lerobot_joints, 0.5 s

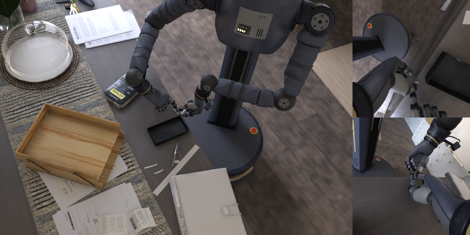R joints -21 35 6 104 -104 84 87, 279 -293 2, 0 7 -100, -3 100 7, 0, tips 33 78 94, 30 112 120, 6 40 64, -10 38 59, -22 37 55. L joints 30 0 -94 90 -156 72 23, 271 -198 -8, 25 -78 -57, 18 -54 82, 14, tips 15 -26 125, 15 -66 126, 6 -44 74, -10 -40 66, -21 -39 60. Torso joints 759. Camera 1285 -43 1433, -56 -10 -82, -26 96 7
{"right_j1.pos": -21.0, "right_j2.pos": 34.8, "right_j3.pos": 6.0, "right_j4.pos": 103.5, "right_j5.pos": -104.0, "right_j6.pos": 84.4, "right_j7.pos": 86.9, "right_grip.pos": 0, "right_thumb_x.pos": 32.7, "right_thumb_y.pos": 78.1, "right_thumb_z.pos": 94.1, "right_index_x.pos": 30.5, "right_index_y.pos": 111.7, "right_index_z.pos": 120.2, "right_middle_x.pos": 5.5, "right_middle_y.pos": 40.0, "right_middle_z.pos": 63.9, "right_ring_x.pos": -9.9, "right_ring_y.pos": 37.7, "right_ring_z.pos": 58.8, "right_little_x.pos": -21.8, "right_little_y.pos": 37.1, "right_little_z.pos": 54.8, "left_j1.pos": 30.4, "left_j2.pos": -0.5, "left_j3.pos": -93.8, "left_j4.pos": 90.1, "left_j5.pos": -156.3, "left_j6.pos": 71.6, "left_j7.pos": 23.0, "left_grip.pos": 15, "left_thumb_x.pos": 15.0, "left_thumb_y.pos": -26.0, "left_thumb_z.pos": 124.7, "left_index_x.pos": 14.9, "left_index_y.pos": -66.3, "left_index_z.pos": 125.6, "left_middle_x.pos": 6.2, "left_middle_y.pos": -43.6, "left_middle_z.pos": 74.3, "left_ring_x.pos": -9.5, "left_ring_y.pos": -40.2, "left_ring_z.pos": 66.3, "left_little_x.pos": -21.0, "left_little_y.pos": -39.4, "left_little_z.pos": 59.9, "t1.pos": 758.7}

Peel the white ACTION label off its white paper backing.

{"right_j1.pos": -21.8, "right_j2.pos": 33.8, "right_j3.pos": 7.9, "right_j4.pos": 103.4, "right_j5.pos": -105.5, "right_j6.pos": 81.6, "right_j7.pos": 90.7, "right_grip.pos": 0, "right_thumb_x.pos": 32.7, "right_thumb_y.pos": 78.0, "right_thumb_z.pos": 94.0, "right_index_x.pos": 28.4, "right_index_y.pos": 103.2, "right_index_z.pos": 123.5, "right_middle_x.pos": 5.6, "right_middle_y.pos": 40.7, "right_middle_z.pos": 63.4, "right_ring_x.pos": -10.0, "right_ring_y.pos": 37.6, "right_ring_z.pos": 59.1, "right_little_x.pos": -21.6, "right_little_y.pos": 37.1, "right_little_z.pos": 54.8, "left_j1.pos": 30.4, "left_j2.pos": -0.7, "left_j3.pos": -93.7, "left_j4.pos": 89.7, "left_j5.pos": -156.1, "left_j6.pos": 71.7, "left_j7.pos": 22.9, "left_grip.pos": 0, "left_thumb_x.pos": 14.9, "left_thumb_y.pos": -32.2, "left_thumb_z.pos": 123.6, "left_index_x.pos": 15.5, "left_index_y.pos": -66.3, "left_index_z.pos": 125.6, "left_middle_x.pos": 6.1, "left_middle_y.pos": -43.6, "left_middle_z.pos": 74.3, "left_ring_x.pos": -9.5, "left_ring_y.pos": -40.1, "left_ring_z.pos": 66.3, "left_little_x.pos": -20.9, "left_little_y.pos": -39.4, "left_little_z.pos": 59.3, "t1.pos": 758.3}
